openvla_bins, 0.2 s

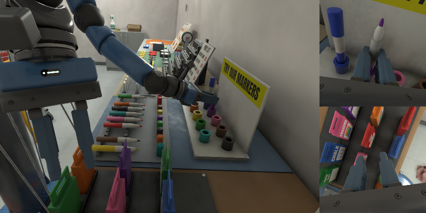R -109 69 223, 17 98 9, -86 20 -46, 27. L 192 -27 645, 93 22 31, 17 47 -87, 15. Base. Camera 346, 5 -88 -47

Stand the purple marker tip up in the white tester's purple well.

128 128 128 128 128 128 74 128 134 131 128 128 128 73 128 128 128
